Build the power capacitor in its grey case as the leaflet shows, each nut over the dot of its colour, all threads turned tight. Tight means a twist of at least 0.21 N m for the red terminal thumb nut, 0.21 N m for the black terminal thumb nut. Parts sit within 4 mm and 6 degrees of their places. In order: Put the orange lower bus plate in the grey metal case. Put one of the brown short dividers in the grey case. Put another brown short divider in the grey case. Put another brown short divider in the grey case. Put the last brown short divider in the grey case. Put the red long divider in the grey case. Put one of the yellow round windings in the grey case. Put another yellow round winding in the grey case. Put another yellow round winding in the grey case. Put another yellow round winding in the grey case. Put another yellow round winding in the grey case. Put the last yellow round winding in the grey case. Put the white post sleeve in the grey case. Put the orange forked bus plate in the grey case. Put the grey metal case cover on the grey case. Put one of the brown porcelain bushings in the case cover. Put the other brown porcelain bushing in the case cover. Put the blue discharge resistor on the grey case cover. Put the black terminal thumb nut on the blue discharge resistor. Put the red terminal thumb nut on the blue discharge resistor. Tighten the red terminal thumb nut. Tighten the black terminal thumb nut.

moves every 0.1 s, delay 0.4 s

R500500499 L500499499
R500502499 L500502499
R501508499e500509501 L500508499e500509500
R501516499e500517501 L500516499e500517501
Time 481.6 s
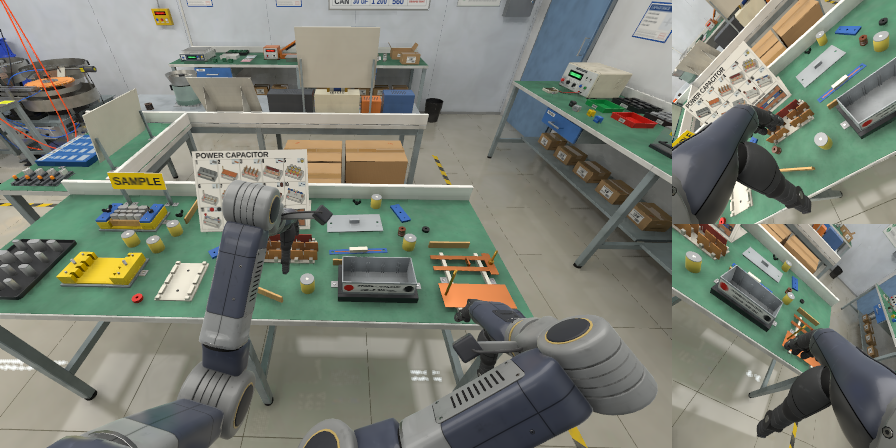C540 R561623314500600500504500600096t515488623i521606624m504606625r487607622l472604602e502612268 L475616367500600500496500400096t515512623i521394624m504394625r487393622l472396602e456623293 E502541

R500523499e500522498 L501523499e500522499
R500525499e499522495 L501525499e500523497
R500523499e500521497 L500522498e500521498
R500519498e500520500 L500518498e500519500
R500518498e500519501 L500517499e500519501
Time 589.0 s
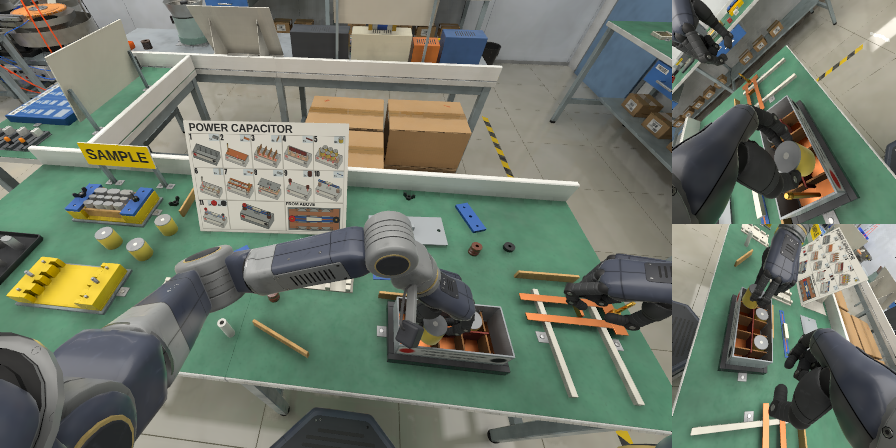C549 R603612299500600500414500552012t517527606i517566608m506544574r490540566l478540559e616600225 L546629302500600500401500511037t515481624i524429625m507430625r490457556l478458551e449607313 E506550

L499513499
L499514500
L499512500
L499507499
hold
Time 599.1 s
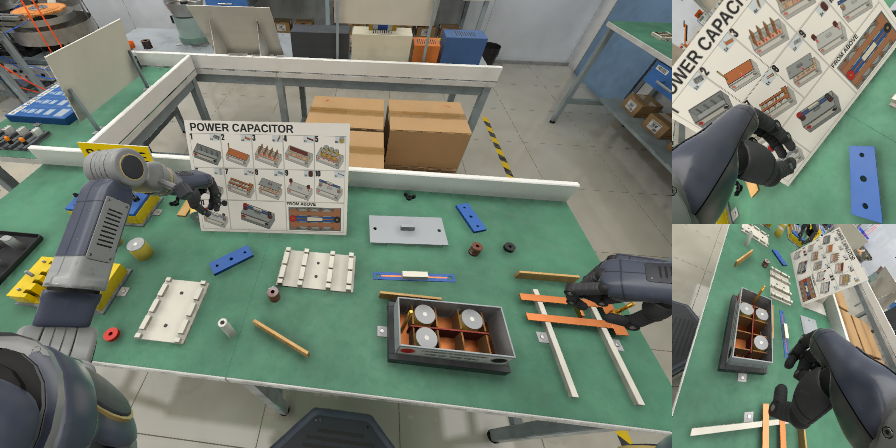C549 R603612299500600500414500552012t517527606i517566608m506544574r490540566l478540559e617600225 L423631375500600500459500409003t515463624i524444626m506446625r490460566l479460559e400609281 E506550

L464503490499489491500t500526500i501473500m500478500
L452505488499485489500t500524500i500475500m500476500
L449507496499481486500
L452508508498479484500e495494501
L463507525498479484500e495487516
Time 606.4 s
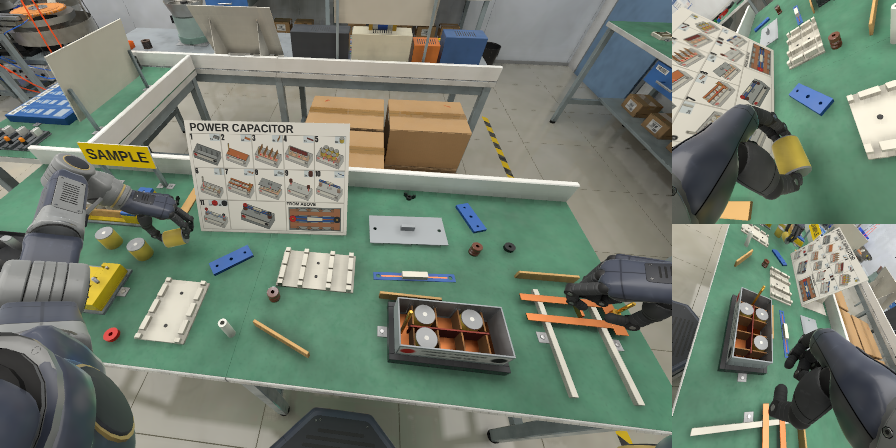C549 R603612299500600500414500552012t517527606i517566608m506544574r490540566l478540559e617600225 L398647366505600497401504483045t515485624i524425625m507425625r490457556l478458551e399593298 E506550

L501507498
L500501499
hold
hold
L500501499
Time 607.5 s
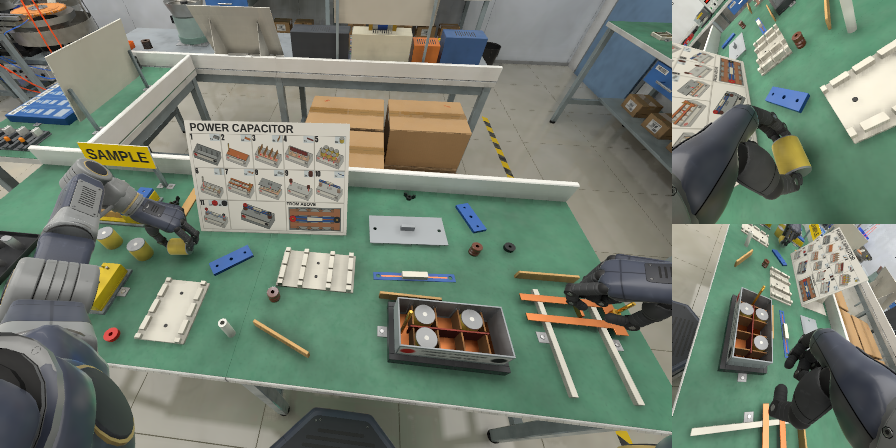C549 R603612299500600500414500552012t517527606i517566608m506544574r490540566l478540559e617600225 L399653364500600500400500502045t515485624i524425625m507425625r490457556l478458551e401594300 E506550

hold
Lt502484498i499508499m499509498
Lt500494500i500503500m500503500
Lt500501500i500499500m501499500
Lt499502500i500498500m501498500
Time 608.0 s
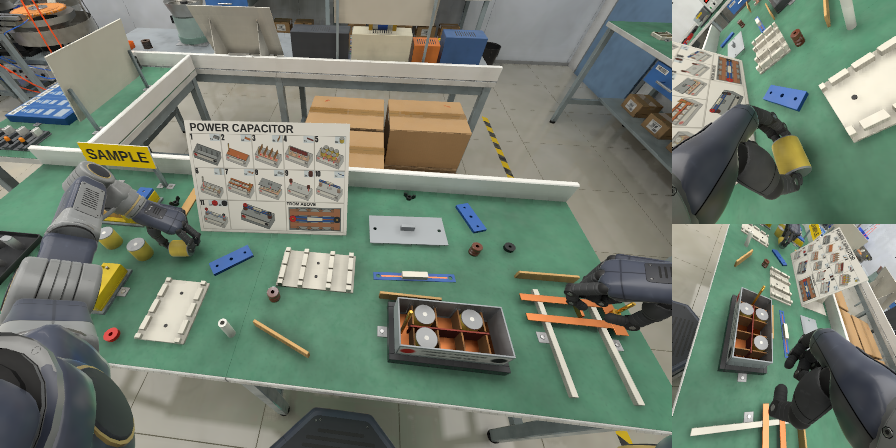C549 R603612299500600500414500552012t517527606i517566608m506544574r490540566l478540559e617600225 L399655364500600500400500502045t515485624i524425625m507425625r490457556l478458551e402594300 E506550

Lt500503500i500496500m500496500
Lt500503500i500496500m500496500
Lt500506500i500492500m500492500r500500503l500501502
Lt500503500m500493500r500501504l501502505
Lr500502507l500501504
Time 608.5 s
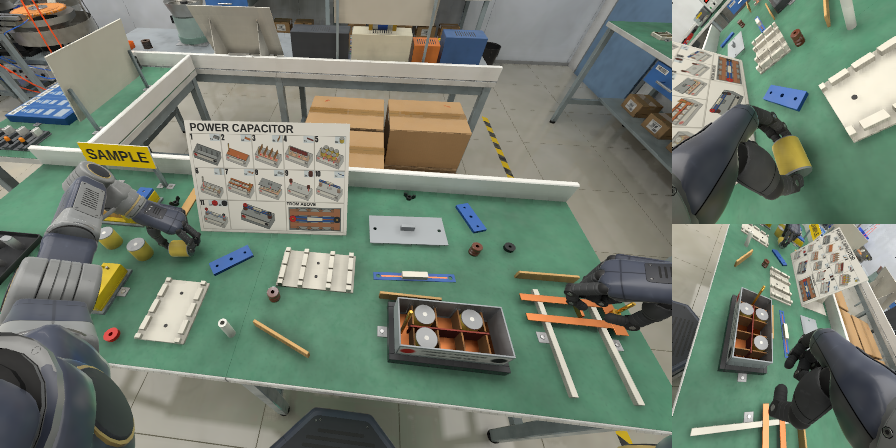C549 R603612299500600500414500552012t517527606i517566608m506544574r490540566l478540559e617600225 L399655364500600500400500502049t516487625i524423626m507423625r490457556l478458551e402594300 E506550

Lr500501504
Lr500499504l500500502
Lr500500502
L500499499r500500502
L500493499l500500502
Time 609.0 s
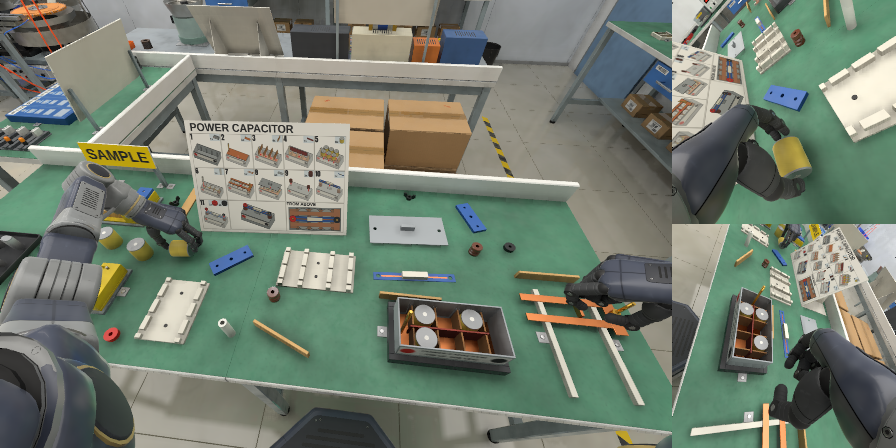C549 R603612299500600500414500552012t517527606i517566608m506544574r490540566l478540559e617600225 L399654364500600500400500502062t515492625i524415626m507415625r490459561l478460555e402594300 E506550

L500486499r500500502
L500483498
L500483498r500501501l501500501
L500484499r500501501
L500485499
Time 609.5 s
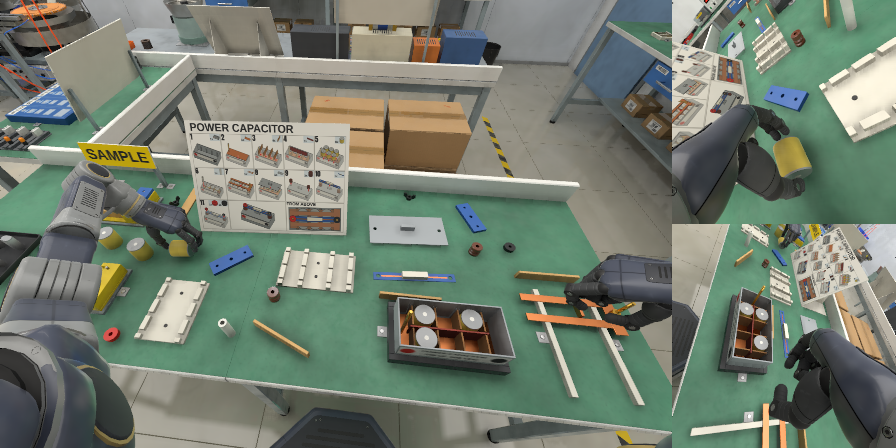C549 R603612299500600500414500552012t517527606i517566608m506544574r490540566l478540559e617600225 L399653364500600500400500502062t515492625i524415626m507415625r490459564l478460558e401594299 E506550

L500491499l500501501
hold
hold
L502501498504491504500
L505503498508482508500e492531463
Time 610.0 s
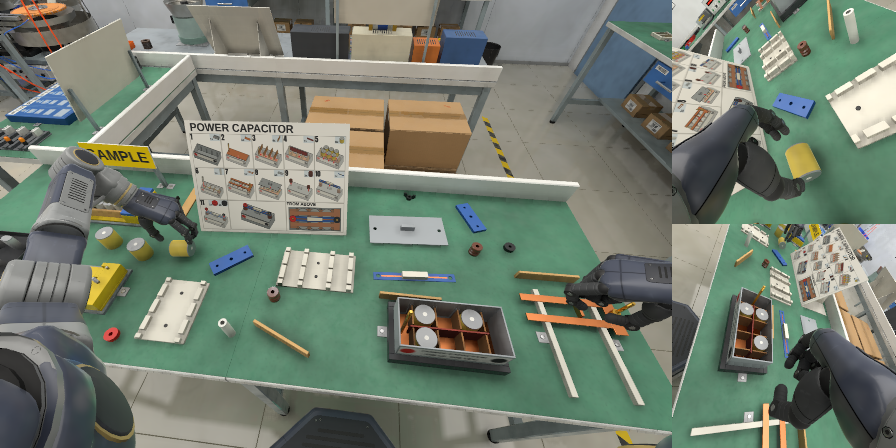C549 R603612299500600500414500552012t517527606i517566608m506544574r490540566l478540559e617600225 L399644364500600500400500502062t515492625i524415626m507415625r490460566l479460559e399593298 E506550

L506504497510478510500e496534458
L507504497511475510500
L508505498511473511500
L509505499512473511500
L509505500512473511500
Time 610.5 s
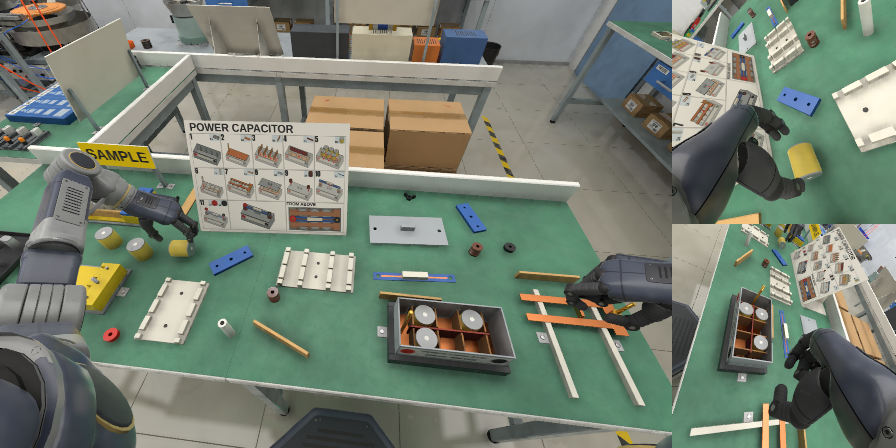C549 R603612299500600500414500551012t517527606i517566608m506544574r490540566l478540559e617600225 L399645363494600505401494488062t515492625i524415626m507415625r490460566l478461560e397600290 E506550

L508505500512472511500
L508505499512472512500
L508505499512472512500
L508505500512473512500
L507506501511473512500
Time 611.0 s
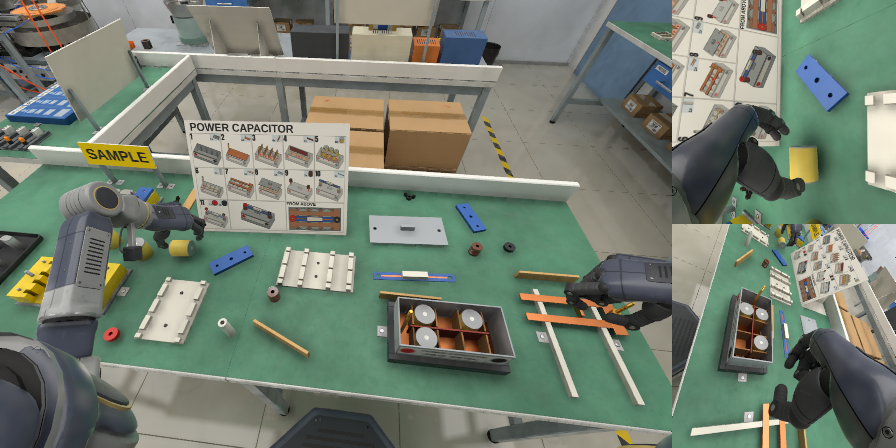C549 R603612299500600500414500552012t517527606i517566608m506544574r490540566l478540559e617600225 L402648364468593516422483440062t515492625i524415626m507415625r490460566l478461560e404618270 E506550

L507506501511472512500
L507507501511472512500e521507503
L506505501509478510500e511503506
L502502500505489506500e504501504
hold
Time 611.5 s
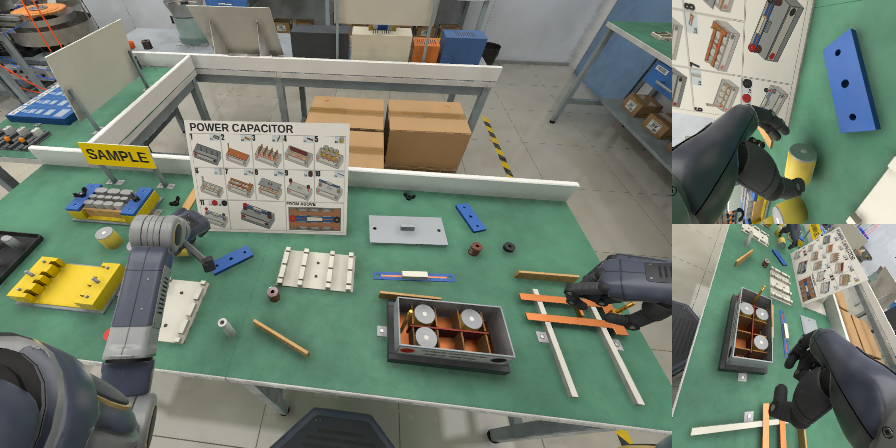C549 R603612299500600500414500552012t517527606i517566608m506544574r490540566l478540559e617600225 L405650364441580511467489406062t515492625i524415626m507415625r490460566l478461560e422630262 E506550

hold
hold
hold
hold
L499501499
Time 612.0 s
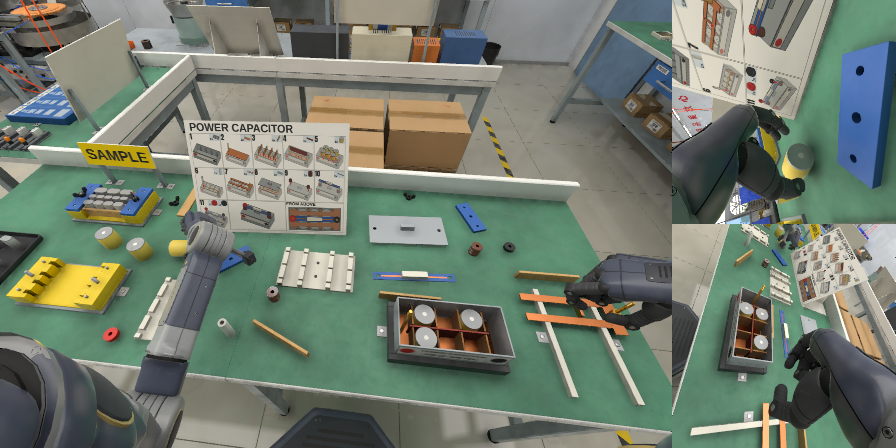C549 R603612299500600500414500552012t517527606i517566608m506544574r490540566l478540559e617600225 L407651364429571501499500400062t515492625i524415626m507415625r490460566l478461560e429632264 E506550

hold
L499500499
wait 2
L496503500t500496500i500505500m500505500
L493506500501500500500
L491508500m500505500
L491508499t499496500i500505500m500505500
L491507499i500505500m500505500
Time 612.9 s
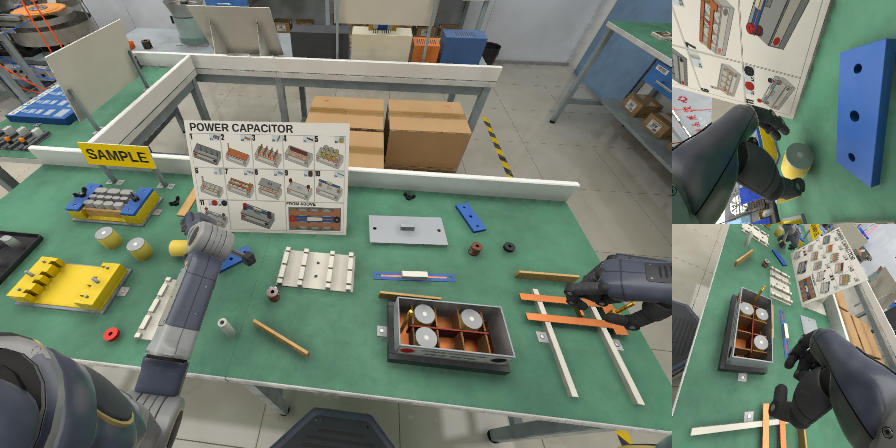C549 R603612299500600500414500552012t517527606i517566608m506544574r490540566l478540559e617600225 L407652364429570501499499400062t515492625i524415626m507415625r490460566l478461560e429632263 E506550

L492507499t500496500i500505500m500505500
L495504499t500496500i500506500m500505500
Lt500496500i500506500m500505500
Lt500496500i500506500m500505500
Lt500500499i500506500m500501500
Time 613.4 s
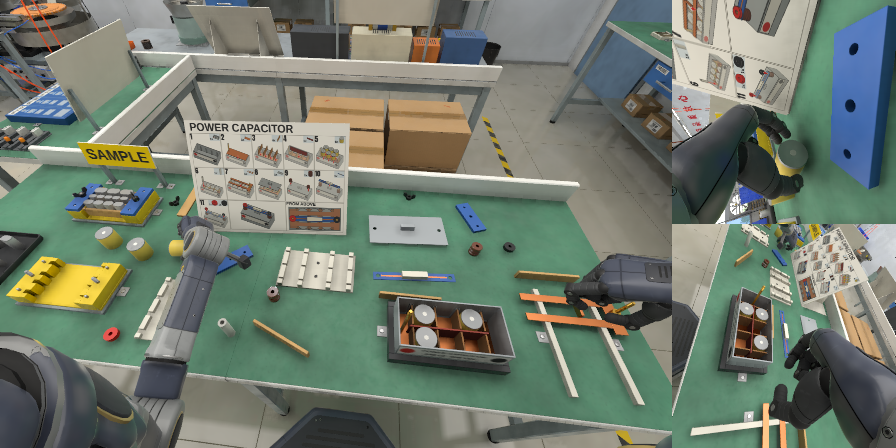C549 R603612299500600500414500552012t517527606i517566608m506544574r490540566l478540559e617600225 L403656364429570501499500400048t515486625i524423626m507423625r490460566l478461560e429633262 E506550

Lt500493499i499503499m500502499r500500499l501500499
Lt501486497i499505498m500505498r500500497l501500497
Lt502480497i499507498m499508498
Lr500500497l501500497
Lt501482497i499509499m500509498r500500497l501499497
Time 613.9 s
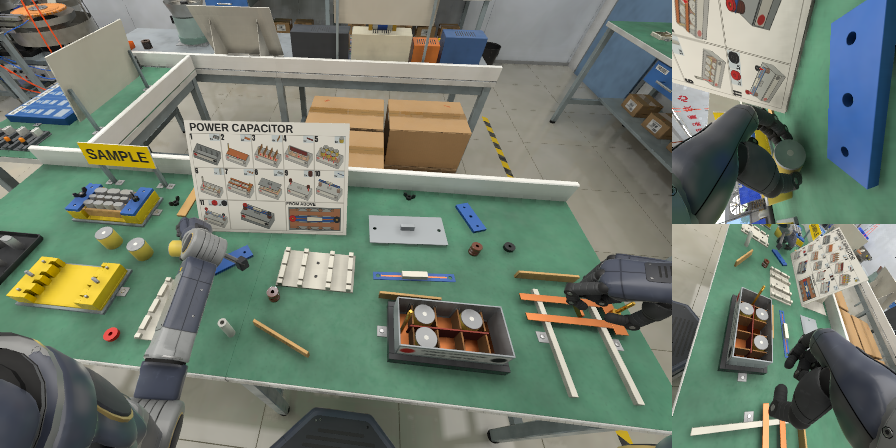C549 R603612299500600500414500552012t517527606i517566608m506544574r490540566l478540559e617600225 L402657364429570501499500400041t515484625i524430626m507428626r490460566l478461560e429633262 E506550

Li499510498m500509497
Lr500500497l500500498
Lr500500497l500500498
hold
L499494500r500499497l500499498
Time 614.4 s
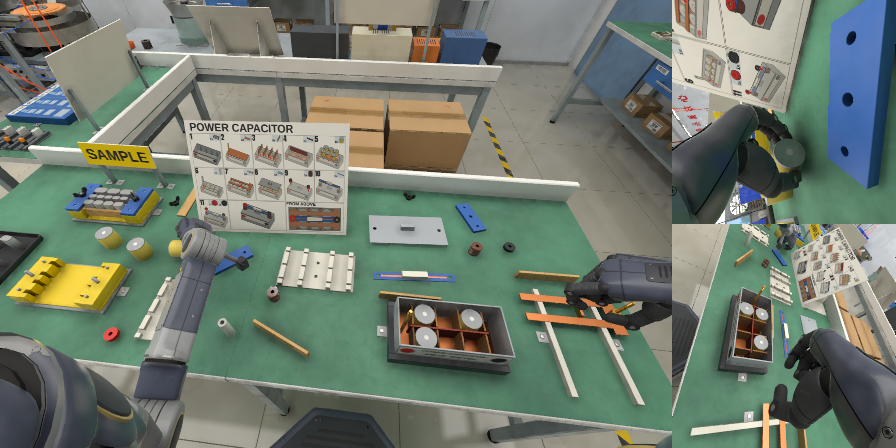C549 R603612299500600500414500552012t517527606i517566608m506544574r490540566l478540559e617600225 L402657364429570501499500400038t515481624i524429626m506428625r490460562l479461555e429633262 E506550

L499488500
L500484499
L500484499r500499499l500499499
L500485499
L499486499
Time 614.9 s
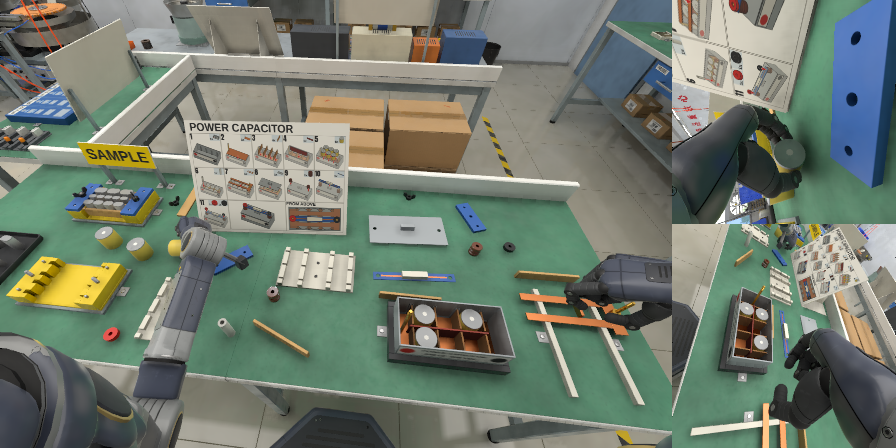C549 R603612299500600500414500552012t517527606i517566608m506544574r490540566l478540559e617600225 L402655365429570501499500400037t515482624i524430626m506429625r490460558l479460552e429633262 E506550

L499485499r500499499l500499499
L500486499
L500492499
hold
hold
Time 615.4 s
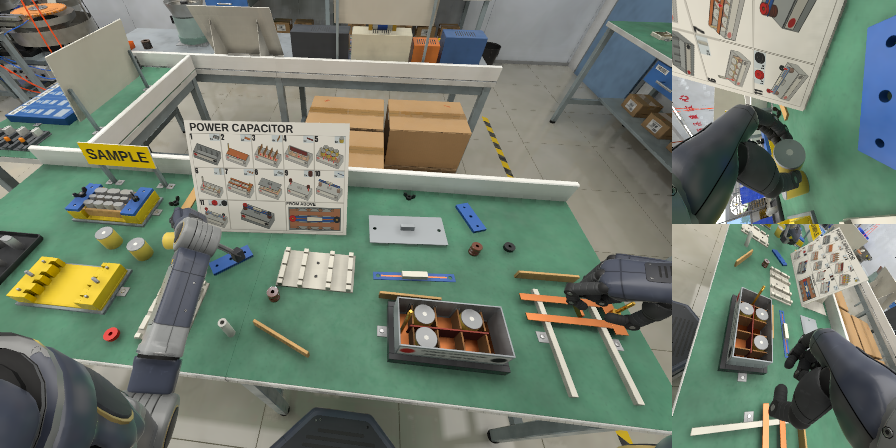C549 R603612299500600500414500552012t517527606i517566608m506544574r490540566l478540559e617600225 L402647364429570501499500400037t515482624i524430626m506429625r490459557l478459551e427632264 E506550

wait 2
L498498501500500487500
L497496502500500474500e482491510
L497495502500500469500
L497497502500500469500
L497497502500500469500
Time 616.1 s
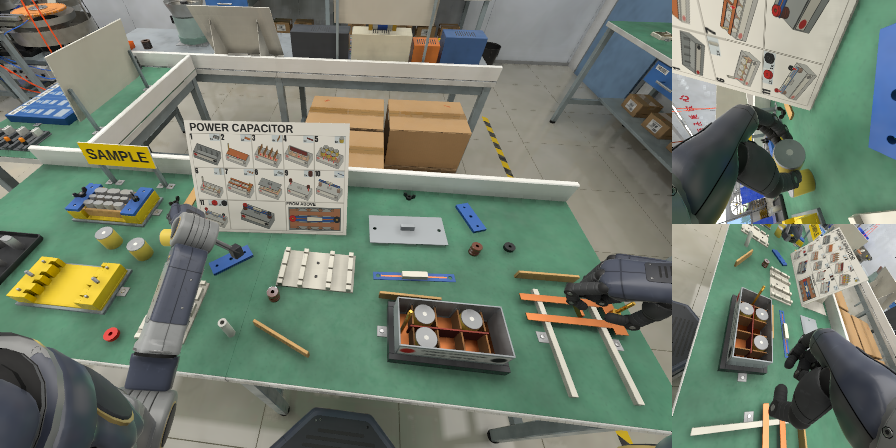C549 R603612299500600500414500552012t517527606i517566608m506544574r490540566l478540559e617600225 L402645364431572501499500400037t515482624i524430626m506429625r490458556l478458551e425631266 E506550

L496497502499500469500
L496498502500500469500
L497499502500500469500
L497500501500500469500
L497500501500500469500
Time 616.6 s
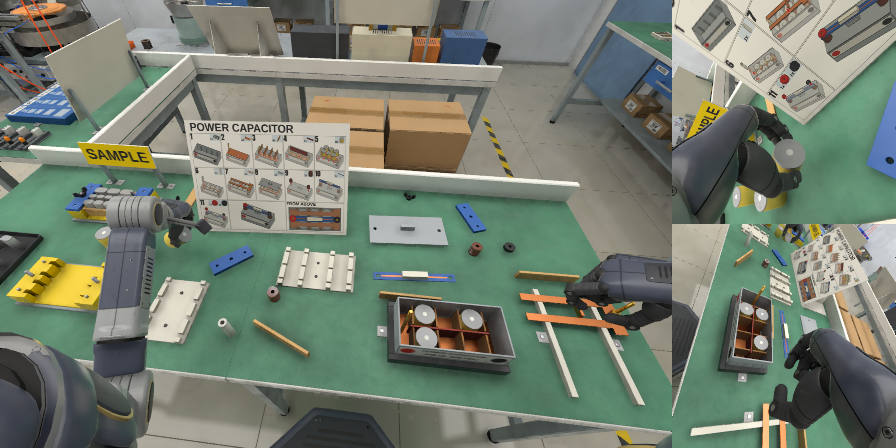C549 R603612299500600500414500552012t517527606i517566608m506544574r490540566l478540559e617600225 L403644366481598500499500400037t515482624i524430626m506429625r490458556l478458551e416626271 E506550

L496501501500499469500
L497502502500499471500
L499504502500500476500
L500506502501500482500
L500511502501500490500
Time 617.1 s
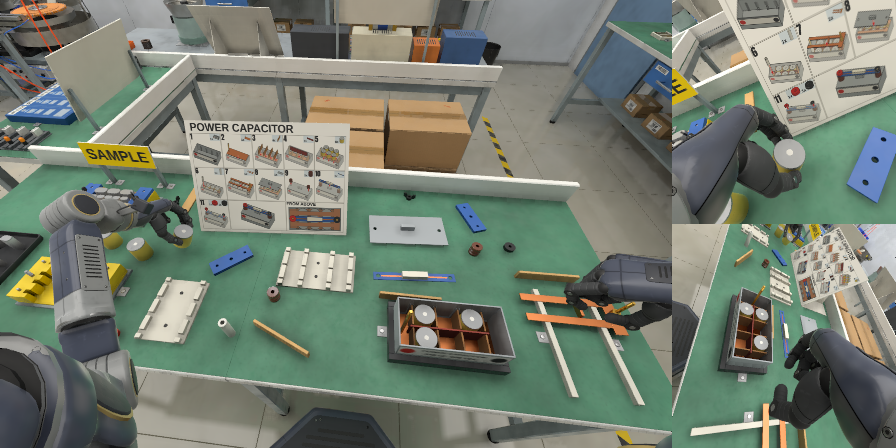C549 R603612299500600500414500552012t517527606i517566608m506544574r490540566l478540559e617600225 L403644367534594499499500400037t515482624i524430626m506429625r490458556l478458551e412622275 E506550

L501515502
L501510500
L501503499
hold
hold
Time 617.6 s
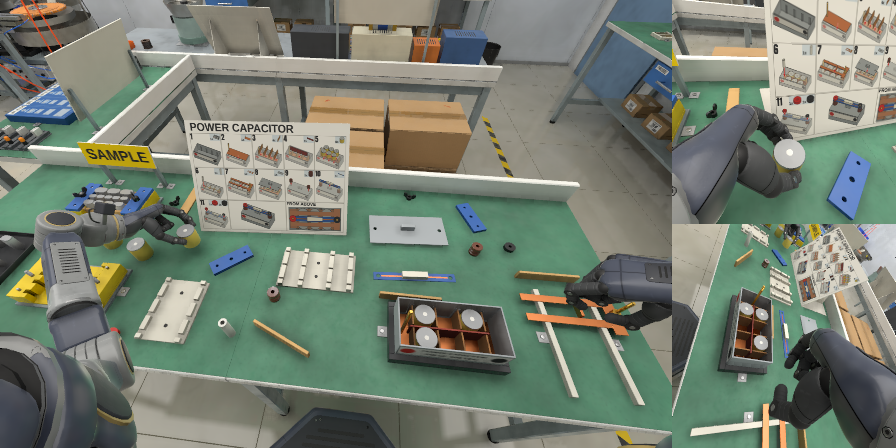C549 R603612299500600500414500552012t517527606i517566608m506544574r490540566l478540559e617600225 L404647369568573500499500400037t515482624i524430626m506429625r490458556l478458551e410619280 E506550

hold
hold
hold
L500498499
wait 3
L501503499499500499500
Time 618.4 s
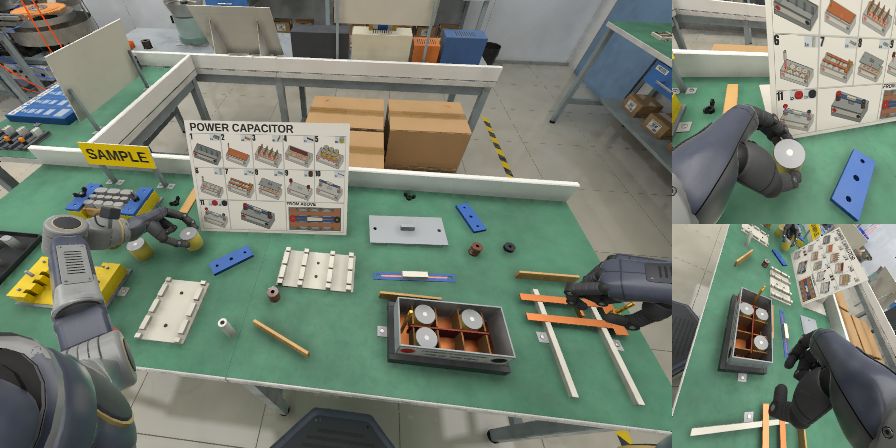C549 R603612299500600500414500552012t517527606i517566608m506544574r490540566l478540559e617600225 L404650369568574500499501400037t515482624i524430626m506429625r490458556l478458551e410619280 E506550

L502506499499500498500
L501506499500500498500e498499499
L500504499500500499500
L499504499
L500503499
L500501499
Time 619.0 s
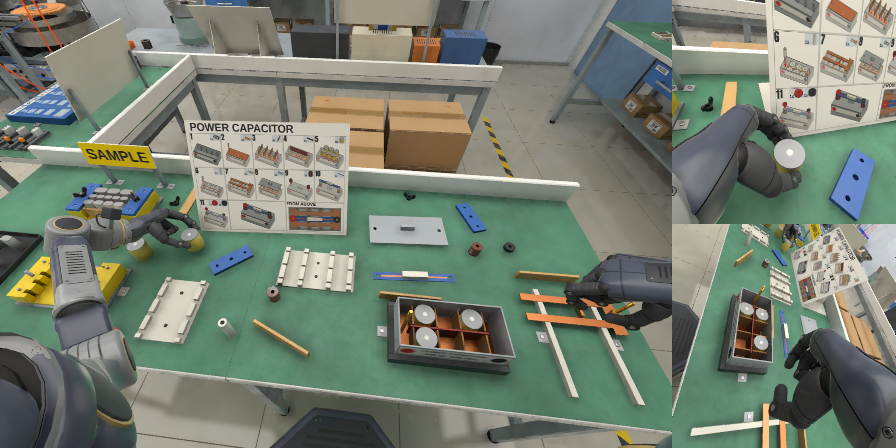C549 R603612299500600500414500552012t517527606i517566608m506544574r490540566l478540559e617600225 L405651369569572499499500400037t515482624i524430626m506429625r490458556l478458551e410619280 E506550

L500501499
hold
hold
Lt500491499i499505499m500504499
Lt499500500i500500501m500501500
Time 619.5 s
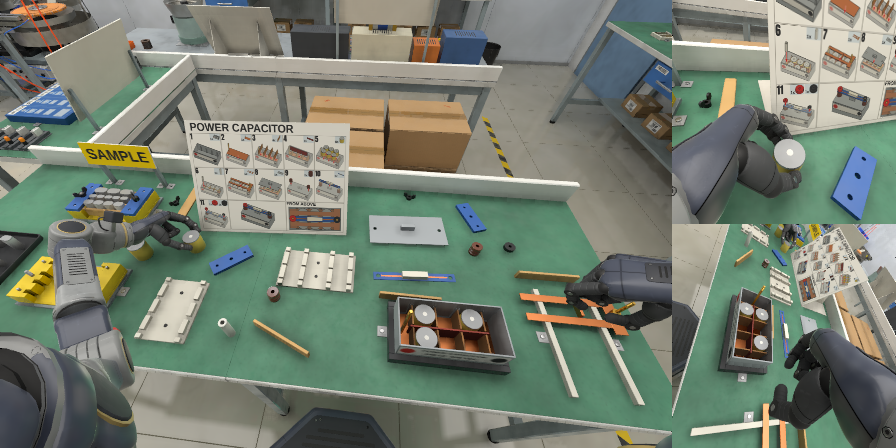C549 R603612299500600500414500552012t517527606i517566608m506544574r490540566l478540559e617600225 L404653369569572499499500400037t515482624i524430625m506429625r490458556l478458551e410618280 E506550

Lt500501500i500498500m500498500
Lt500502500i500497500m500497500
Lt500503500i500496499m500496500
Lt500507500i500490500m500492500r500501502l500501501
Lt500509500i500488500m500489500r500503503l501503503
Lt500506500r500501506l500501504
Li499495500r500501504l500501503
Lr500500503l500501506
L498497499r500500502
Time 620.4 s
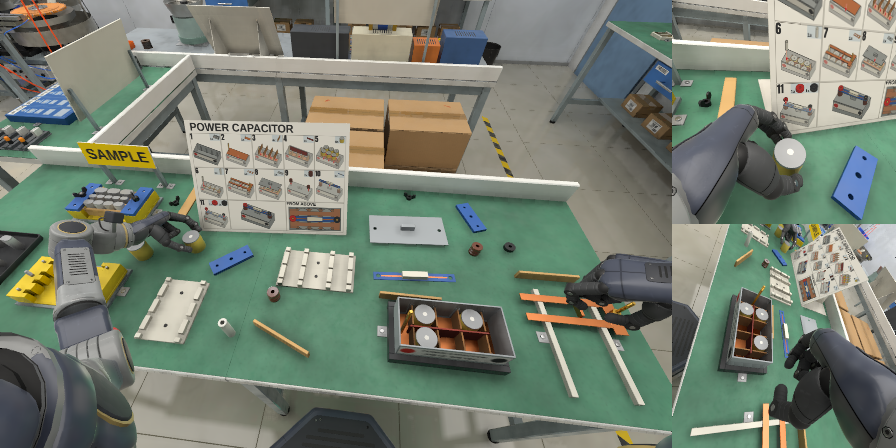C549 R603612299500600500414500552012t517527606i517566608m506544574r490540566l478540559e617600225 L404654369569572499499499400051t515488625i524422626m507422625r490459557l478459551e410618280 E506550

L494492499t500499500r500500502
L490489499r500500502
L489488499r500500502l501500501
L490488499
L491486500r500500502
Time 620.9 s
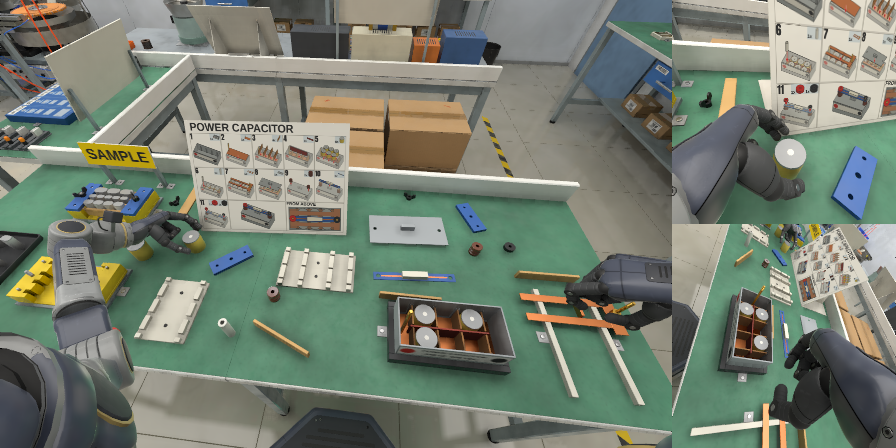C549 R603612299500600500414500552012t517527606i517566608m506544574r490540566l478540559e617600225 L404653369569572499499499400063t515493625i524415626m507415625r490460563l478461559e410618280 E506550

L493483500
L496480499
L499482499
L500491499
hold
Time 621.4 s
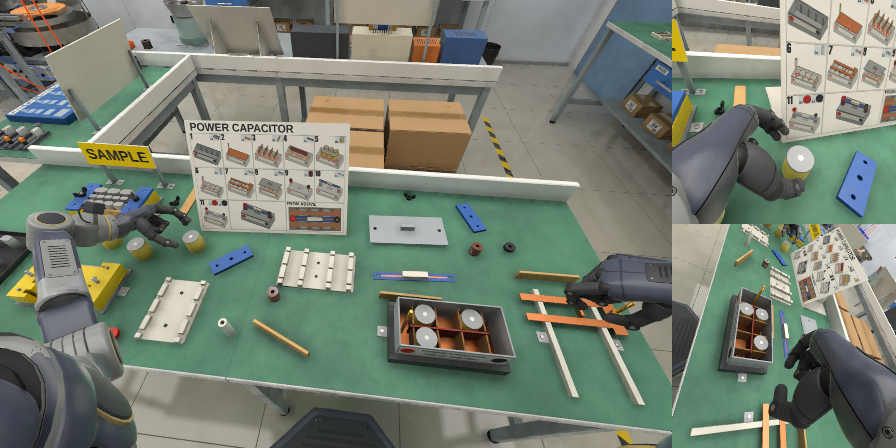C549 R603612299500600500414500552012t517527606i517566608m506544574r490540566l478540559e617600225 L398645369570572499499499400062t515492625i524415626m507415625r491460566l479461560e406614282 E506550

hold
L506502499501502514500
L513504498502503528500
L516504498502504533500
L516505498502505533500e510513486
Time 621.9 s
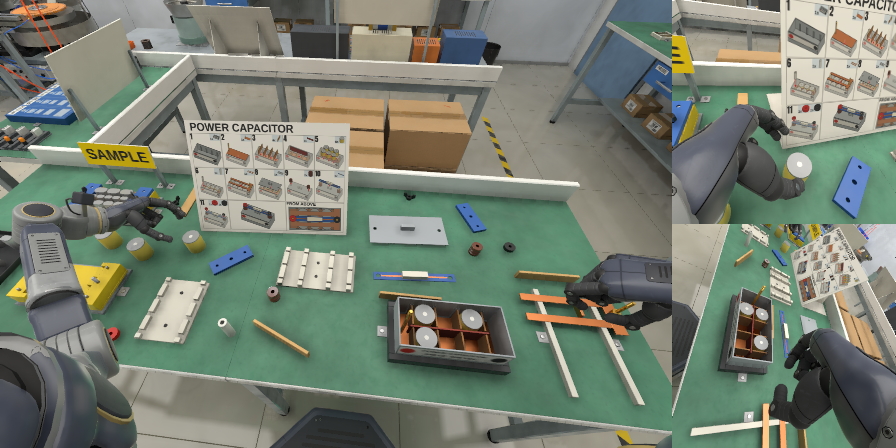C549 R603612299500600500414500552012t517527606i517566608m506544574r490540566l478540559e617600225 L398640369569572499499499400062t515492625i524415626m507415625r491460566l479461560e405614282 E506550

L516506499502505533500e510512487
L514506499502504531500e512511489
L509503499502502519500
L503501499501501506500
hold
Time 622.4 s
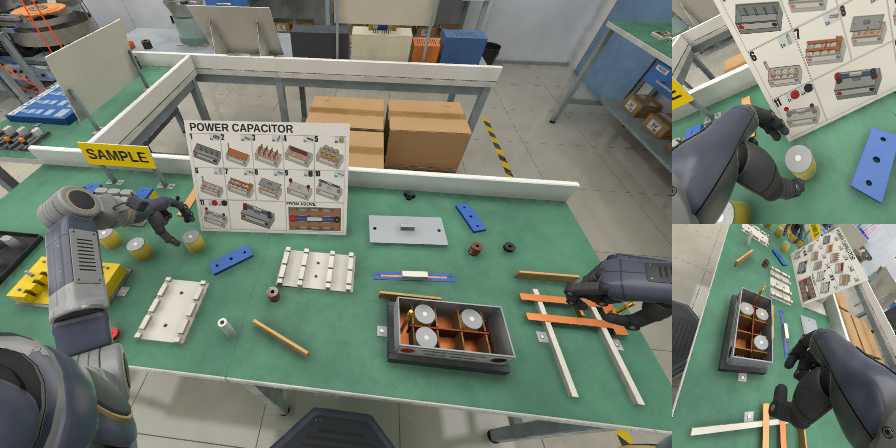C549 R603612299500600500414500552012t517527606i517566608m506544574r490540566l478540559e617600225 L403644369524597498492500400062t515492625i523415626m507415625r491460566l479461560e410620276 E506550

hold
hold
hold
L500504499t500496500i500504500m500505500
L499510499500500501500
